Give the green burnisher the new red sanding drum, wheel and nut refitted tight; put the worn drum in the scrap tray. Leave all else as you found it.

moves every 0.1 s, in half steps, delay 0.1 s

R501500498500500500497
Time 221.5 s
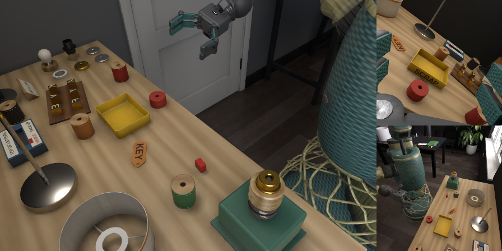C543 R495589435428517432431468565112e591561580

R500498489502504496500
R500496476503508493492
R500492456508516488500
R501490439510524483500e431400428
R503490429510528478494e422398410
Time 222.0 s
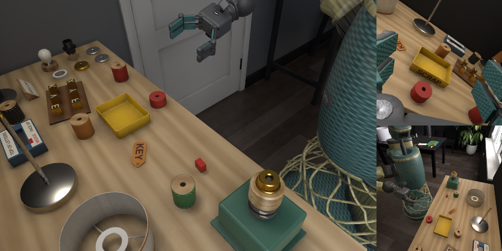C543 R494588427423526442436471572103e581546570

R504492427508528477500e424394396
R503490429508528477493e435386381
R504486427508530477500e448384370
R505488425506530476494
R504488427504530476500
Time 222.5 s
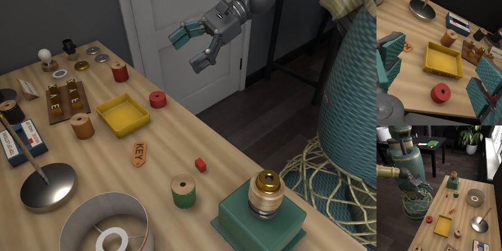C543 R495586409418545464451478584087e567522545

R506488428504530476494
R508488427504530476500
R508488427502530477494
R507490429500530476500
R509490430498530475494
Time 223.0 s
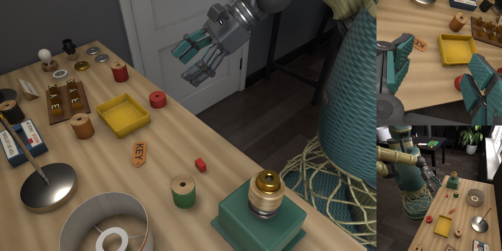C543 R497583388425566491475485596072e559499503

R512488429497530477500
R514488430497530477494
R516490430495530476500
R517490433493530477494
R519488432492530479500
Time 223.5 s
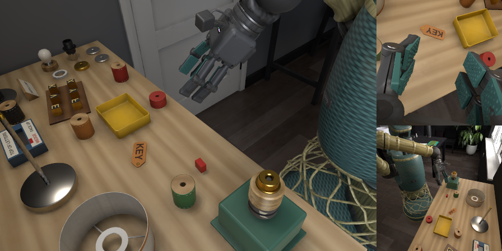C543 R501580368442581508502491600053e554495477

R519488432492530479495
R522490431492530479500e480510428
R525492434492530479500e479514434
R527490435490530478500
R528488436489530480500
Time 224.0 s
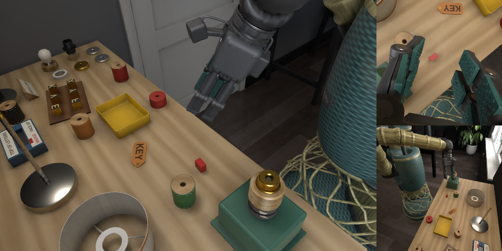C543 R508577350463592515529496596048e549498458

R530490437488530482500
R533490436487530481500
R534490438487532481500
R538490440486532483500
R541490442484530482500
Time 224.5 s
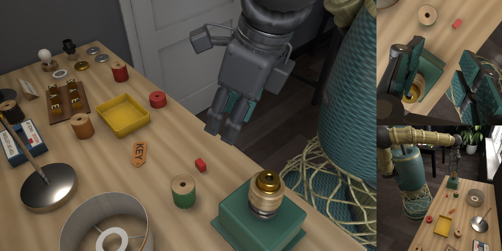C543 R517574333484598512556499583048e548501444

R542490444484530482500
R541490448485530485500
R536492454486526487500
R527494468489518491500
R514496482493510495500
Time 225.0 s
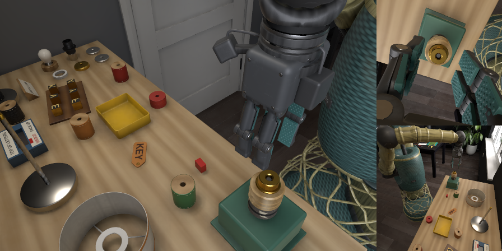C543 R527572320499600501575500566048e548502438

hold
R503500499
hold
hold
R503520499
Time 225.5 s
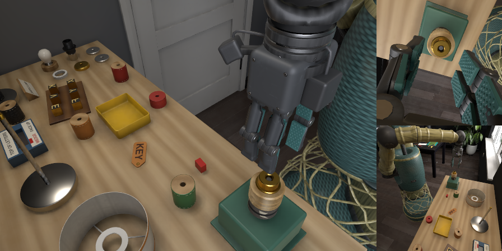C543 R528572319500600500576500565048e548502438

R507542499
R507560499
R506568501
R504560500
R502542501
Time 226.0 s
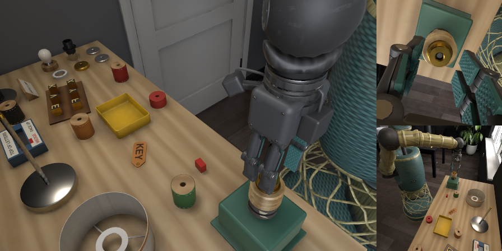C543 R530587319500600500576500565048e545505436

R502522501
hold
hold
R500498500500500500460
R500498500500500500460
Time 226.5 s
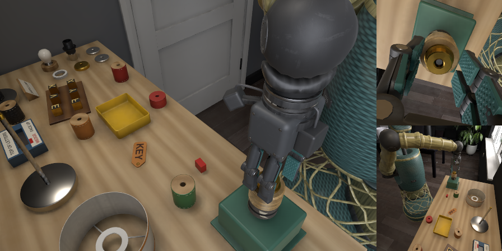C543 R530590319500600500576500565048e545505436

R500500500500500500460
R500500500500500500465
hold
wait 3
R500500500500454500500
R500500500500408500500
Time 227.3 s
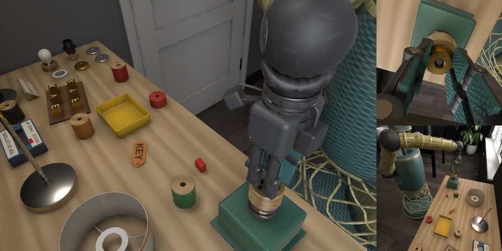C543 R530589319499600501567500574029e543507437

R500502500498390499500
R500502500498388499500
R500502500500388500500
R500502500500390500500
R500502500501390498500
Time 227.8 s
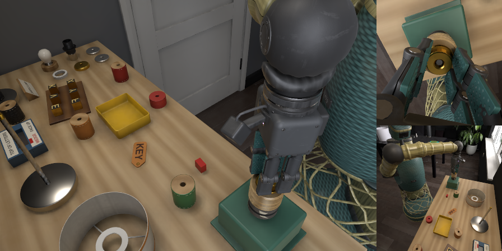C543 R530589319499600500470500595029e529523440

R500502500501390498500
R500504500500390500500
R500504500500390500500
R500504500500388500500
R500504500500388500500
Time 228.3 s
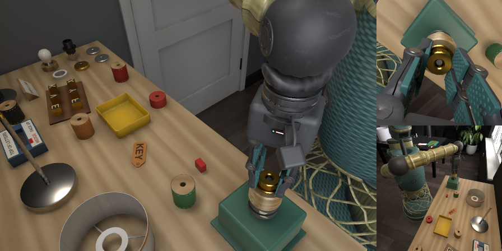C543 R530589319499600500406499533029e521535440

R500504500500392500500e472560490
R500504500500394500500
R502504501500394500500
R502506501500396500500
R502506501500396500500
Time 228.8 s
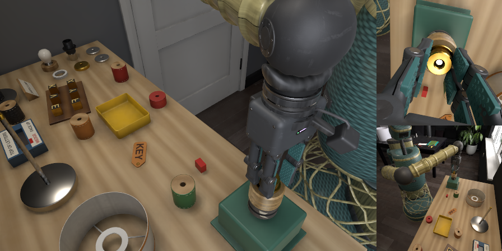C543 R530589319499600500428499430029e514551437

R502506501501394498500
R502506501501394498500
R502506501500394500500
R502506501500394500500e489544486
R502506501500394500500
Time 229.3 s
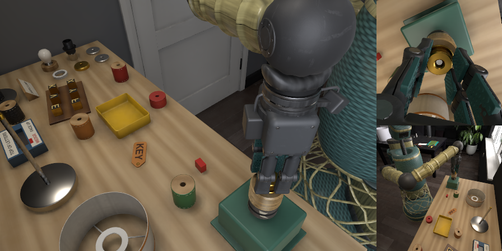C543 R530589319499600500509500400029e511559436

R502506501501394498500
R502506501500394500500
R502506501500396500500
R502506501500396500500e494536489
R502506501500410500500
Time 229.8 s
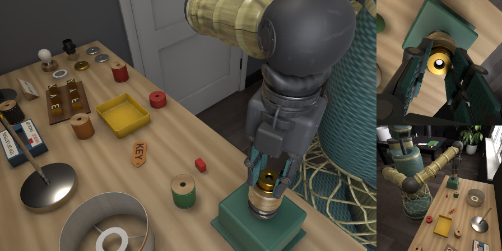C543 R530588319500600499592500461029e509569432

R502506501502450501500
hold
hold
R502506501501498498510
hold
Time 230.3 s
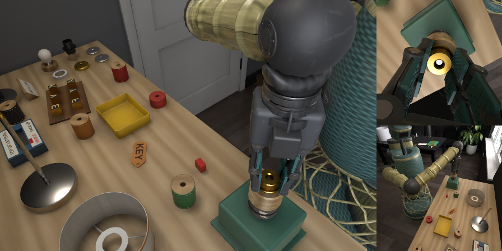C543 R530589319500600500598500482035e509571431

R500504500500500500500
hold
R500498500500504500500
R500498500500536500500
R500500500500578500500
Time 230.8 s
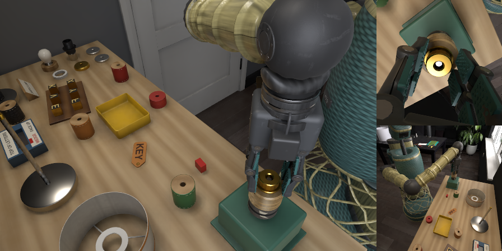C543 R530589319500600500597500478039e509571432

R502500501500598500500e503478508
R500500500500604500500
R498500499500606500500
R500498500500606500500
R502498501501604498500e507470510
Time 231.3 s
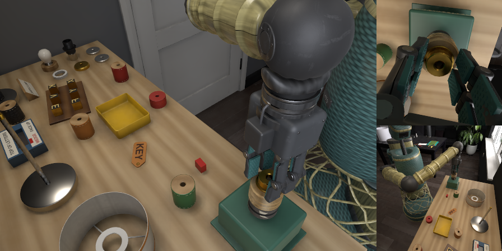C543 R530589319500600500530500405039e510562435

R500498500500604500500
R500500500500604500500
R500498500500604500500e509468509
R499498502500606500500
R498500499500604500500
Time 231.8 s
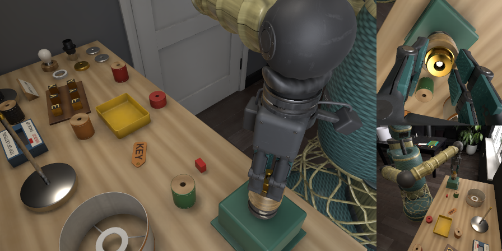C543 R530589319500600500436500423039e513553437

R500498500500604500500
R500498500498604499500
R500500500498606499500
R502500501500606500500
R500498500500606500500e520458504
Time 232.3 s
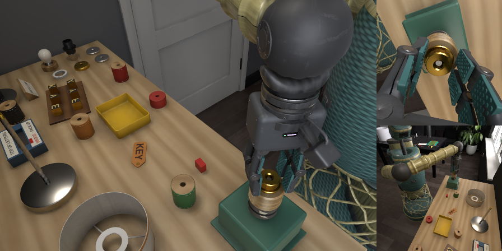C543 R530590319500600500401500512039e518540439

R500498500500606500500
R499498502500608500500
R500498500500610500500
R501498498498610499500
R500498500498610499500
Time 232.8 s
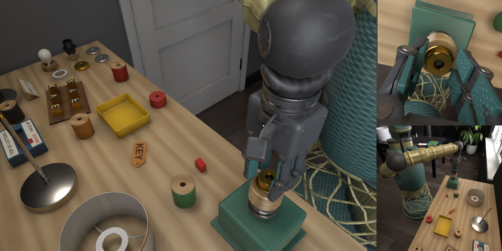C543 R530589319500600500450500586039e524529440

R502498501500610500500
R502498501500610500500
R501498498500608500500
R498498499500608500500
R500498500500610500500
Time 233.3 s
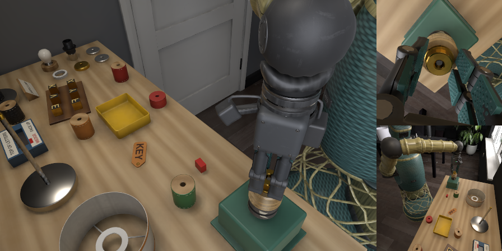C543 R530589319500600500549500587039e537513438

R500498500498610499500
R500498500498602499500
R500498500500564500500
R500500500
hold
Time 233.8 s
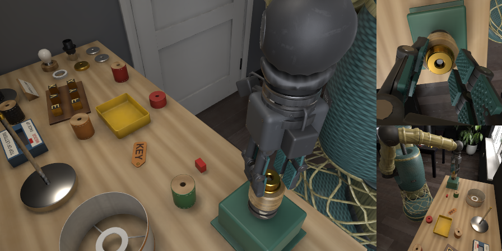C543 R530589319500600500597500524039e551500434

R499500502500500500461
hold
hold
hold
R498502499500492500500
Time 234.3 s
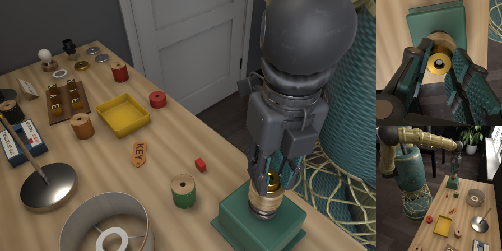C543 R530589319500600500597500524029e552500434

R498502499500452500500
R498502499500412500500
R498502499500394500500
R498502499500388500500
R498502499500388500500
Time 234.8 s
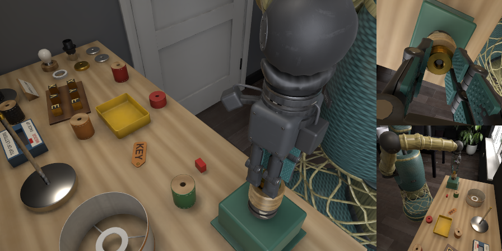C543 R530589319499600501554500584029e539511438

R498504499498390499500
R500504500498388499500
R498504499500388500500
R500504500500388500500
R500504500500388500500
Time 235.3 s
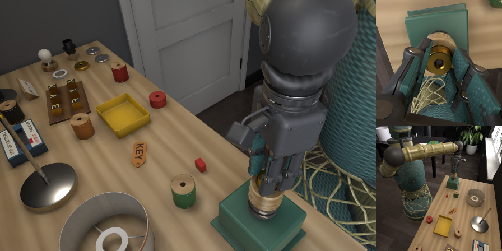C543 R530589319500600500464500593029e528523440

R499504502500388500500
R497506501500388500500e461566498
R497506501500390500500
R497506501500394500500
R499506502500394500500
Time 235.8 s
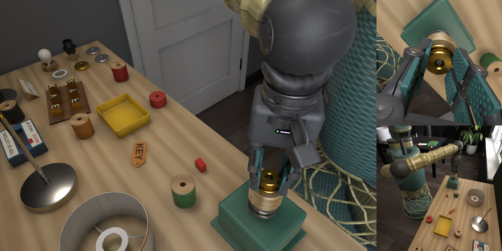C543 R530588319500600500400500507029e517541439

R499506502500394500500
R497506501500394500500
R497506501500394500500
R497506501500394500500e483550488
R497506501500392500500
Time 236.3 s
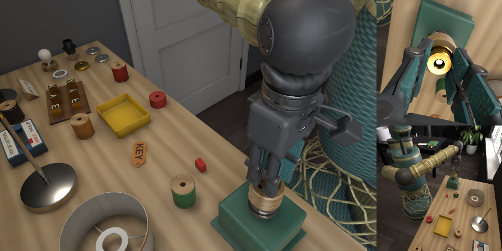C543 R530588319500600500440500420029e513553437

R499508502500392500500
R499508502500394500500
R497508501500394500500
R499508502500394500500e490542487
R499508502499394502500e491540491
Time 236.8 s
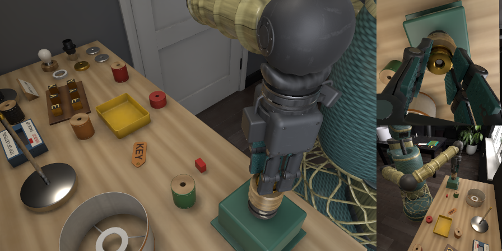C543 R530588319500600500535500406029e510563434

R499508502499392502500e492534492
R500508500500396500500e493534490
R498508499500402500500e499502502
R497508501500410500510e502486505
R499508502502442501500e501494503
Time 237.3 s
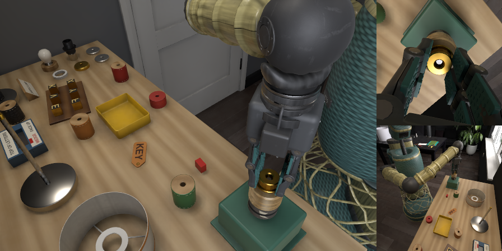C543 R530588319500600499596500472029e509566433

R497508501502476501500
hold
hold
R500502500
hold
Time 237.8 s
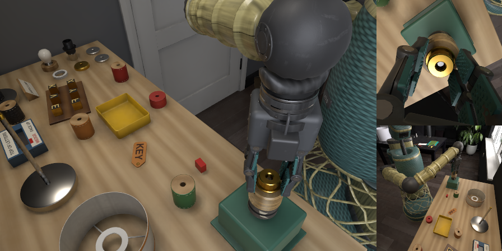C543 R529589319500600500598500483039e509567433

hold
hold
R500500500500544500500
R500500500500590500500
R500498500500604500500
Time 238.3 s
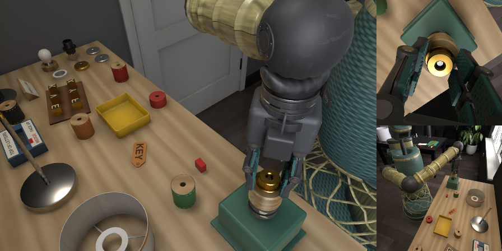C543 R530589319500600500587500451039e510563434

R500498500500604500500
R502498501500604500500
R502500501500606500500e509470510
R500500500498604499500
R498500499500604500500
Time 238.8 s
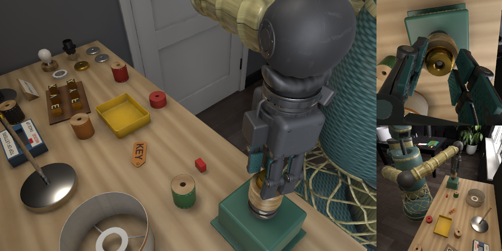C543 R530589319500600500507500400039e513554437

R500498500500606500500
R502498501500606500500
R500498500500604500500
R500500500500604500500
R500498500498606499500
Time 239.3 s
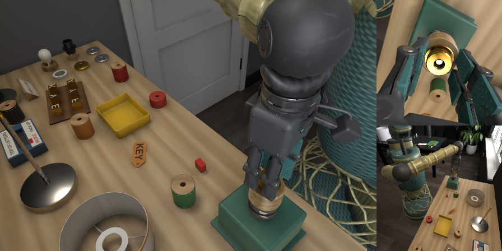C543 R530589319500600501426500432039e516544438

R500498500498608499500
R499498502500610500500
R500498500500610500500
R501498498500610500500
R500498500500608500500
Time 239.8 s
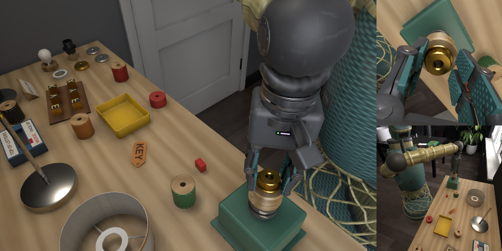C543 R530589319500600500408500539039e526527440

R502500501500610500500
R502500501498610499500
R500498500498610499500
R500498500500610500500
R501498498500608500500
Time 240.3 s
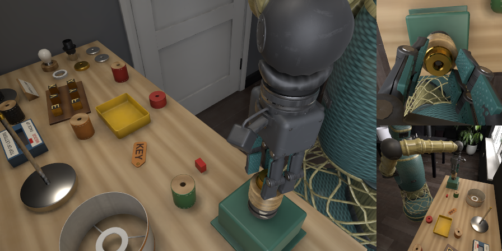C543 R530589319500600500487500599039e539511438

R501498498500608500500
R500498500500610500500
R502498501500610500500
R502498501498606499500
R500498500498598499500e537474486
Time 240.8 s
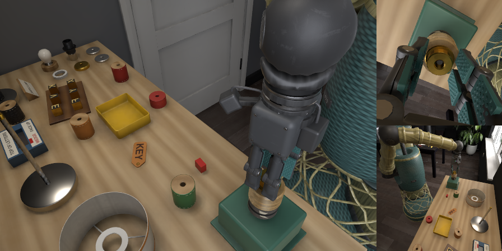C543 R530589319500600500579500562039e556497432

R498498499501586498500e509494495
R498500499501552498500e498502499
R500500500500518500500
hold
R500500500500500500461
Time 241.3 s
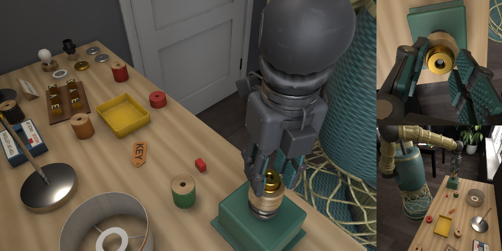C543 R530589319500600500597500524039e557496431

hold
hold
hold
R500500500500492500500
R500500500499454502500
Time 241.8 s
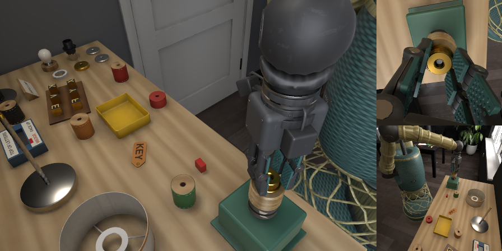C543 R530589319500600500597500526029e557496432

R500500500499412502500
R498500499500392500500
R498500499500390500500
R498502499498390499500
R498502499498390499500
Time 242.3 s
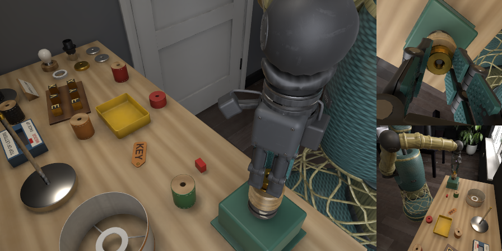C543 R530589319500600501535500594029e540509437

R498502499498390499500
R498502499500388500500
R498502499500388500500
R498502499498390499500
R498504499498390499500
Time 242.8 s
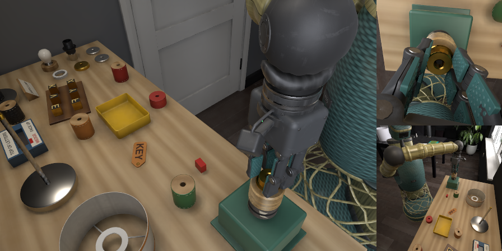C543 R530588319500600501445499583029e529522439

R497504501500390500500
R499504502500390500500
R499504502500390500500
R499504502500390500500
R497504501500392500500
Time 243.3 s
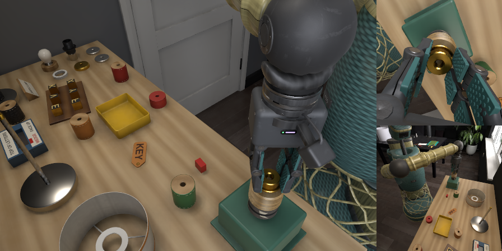C543 R530588319500600500401500484029e518540439

R497504501500394500500
R497506501500394500500
R499506502500394500500
R499506502500394500500
R497506501500396500500
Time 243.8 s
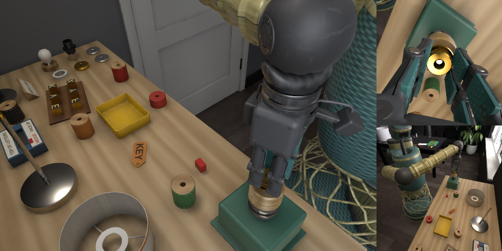C543 R530588319500600500460500408029e513552437

R499506502500396500500e485548489
R499506502500394500500
R499506502500394500500
R499506502500394500500
R499506502500394500500
